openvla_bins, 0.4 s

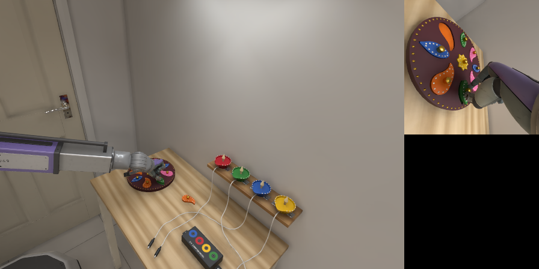R -213 213 1113, 36 78 52, -8 -53 84, 0, tips 15 38 122, 16 61 122, 7 32 71, -8 28 65, -17 31 57. Base. Camera 825, 8 -85 -53

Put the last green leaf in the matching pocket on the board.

127 129 130 128 140 136 0 128 128 128 128 128 128 128 128 128 128 128 128 128 128 128 128 128 128
